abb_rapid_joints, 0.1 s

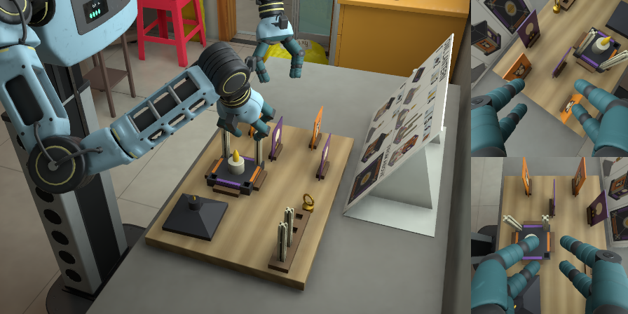R joints 32 24 -35 108 -117 93 -130, 441 -35 207, 1 52 -86, 100 0 1, 25, tips 19 -20 131, 19 21 131, -19 21 131, -19 -21 131. L joints 8 59 -18 126 -112 73 -105, 430 202 198, 28 -41 -87, -82 -57 0, 60, tips 19 38 131, 19 -38 131, -19 -38 131, -19 38 131. Torso joints 757. Base. Camera 736 -826 798, -30 72 -62, 93 36 -3
T_ROB_R: MoveAbsJ [31.5,24.5,-35.5,107.8,-117.4,92.9,-129.7], vmax, fine, tool0;
T_ROB_R: g_MoveTo 24.8;
T_ROB_R: Set_thumb [18.6,-20.3,131.2];
T_ROB_R: Set_index [18.6,20.8,131.2];
T_ROB_R: Set_middle [-18.6,20.6,131.0];
T_ROB_R: Set_ring [-18.6,-20.7,131.1];
T_ROB_L: MoveAbsJ [8.4,58.6,-17.7,125.9,-112.0,73.1,-105.4], vmax, fine, tool0;
T_ROB_L: g_MoveTo 59.9;
T_ROB_L: Set_thumb [18.6,38.0,131.0];
T_ROB_L: Set_index [18.6,-38.1,131.3];
T_ROB_L: Set_middle [-18.6,-38.1,131.3];
T_ROB_L: Set_ring [-18.6,38.1,131.3];
Set_torso [757.3];
Set_base [0.0,0.0,0.0];

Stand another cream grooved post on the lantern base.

T_ROB_R: MoveAbsJ [36.0,26.5,-32.1,96.0,-113.5,93.2,-140.3], vmax, fine, tool0;
T_ROB_R: g_MoveTo 24.9;
T_ROB_R: Set_thumb [18.6,-20.4,131.2];
T_ROB_R: Set_index [18.6,20.5,131.5];
T_ROB_R: Set_middle [-18.6,20.9,131.1];
T_ROB_R: Set_ring [-18.6,-20.1,131.1];
T_ROB_L: MoveAbsJ [8.5,58.6,-17.7,125.9,-112.0,73.1,-105.4], vmax, fine, tool0;
T_ROB_L: g_MoveTo 60.5;
T_ROB_L: Set_thumb [18.6,38.3,131.4];
T_ROB_L: Set_index [18.6,-38.9,131.4];
T_ROB_L: Set_middle [-18.6,-38.9,131.4];
T_ROB_L: Set_ring [-18.6,38.8,131.4];
Set_base [0.1,-0.1,0.0];
